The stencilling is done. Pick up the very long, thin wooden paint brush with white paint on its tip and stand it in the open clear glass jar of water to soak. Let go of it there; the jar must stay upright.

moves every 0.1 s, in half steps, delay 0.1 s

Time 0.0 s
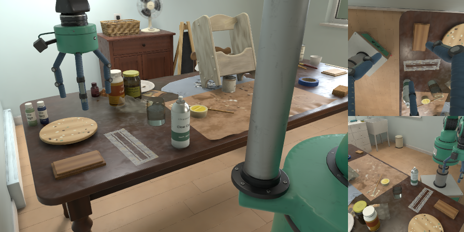C525 R440573426500600500403500526128e528421375

hold
R509496510
R524490524501498502500
R542484542503492503500
R554480555506484507500
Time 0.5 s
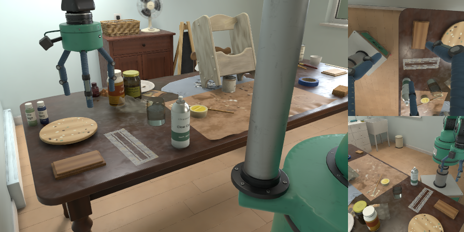C525 R444572430499600500403499524128e530421376

R564480566509478510500
R572482572512474511500
R574486574516472510500
R575488576519470509500
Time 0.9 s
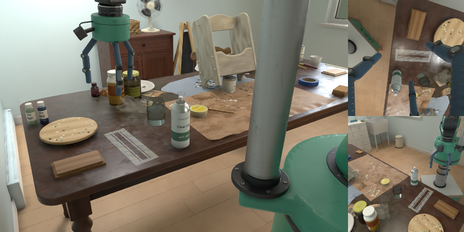C525 R458568445491599506401490507128e541416377

R576488577521470506500
R576490577522470504500
R574496578523470501500
R574498578523472499500
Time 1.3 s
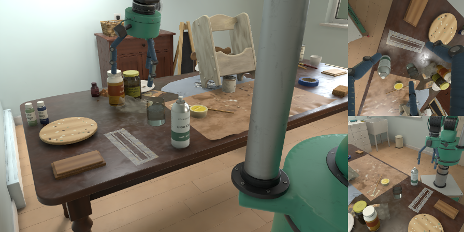C525 R474566461482597518403486482128e553412377

R575500576520472496500
R577504575516472491500
R578508577513474488500
R576510577511474486500
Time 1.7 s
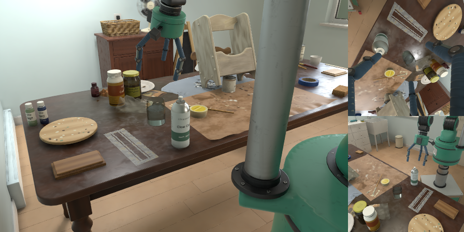C525 R491566478480595526409492460128e560412379

R575514576510474484500
R575518576510474484500
R574524574510474484500
R574528574510474484462
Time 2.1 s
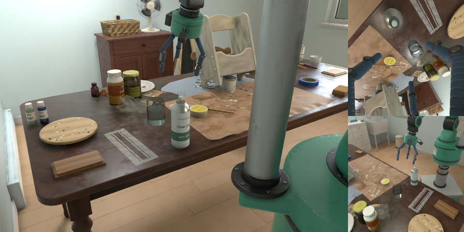C525 R507570494484594529419504442128e563414388

R574532574508474485500
R572536572508474485500
R569542571508474485500
R568550567508474485500
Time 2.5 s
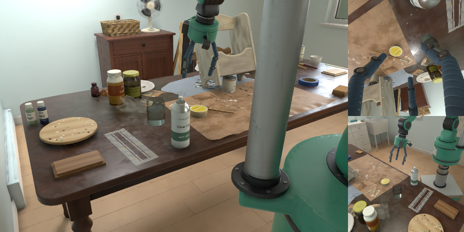C525 R523577510488594531434515427094e566419398

R566558566506474486500
R563564563506474486500
R554566555506476486500
R545566547507480488500
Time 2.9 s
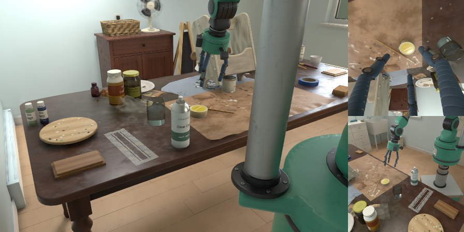C525 R537589524491594532451524416090e569428412

R536560537506484492500
R526554525503490495500
R518540518
R509528510501500498500
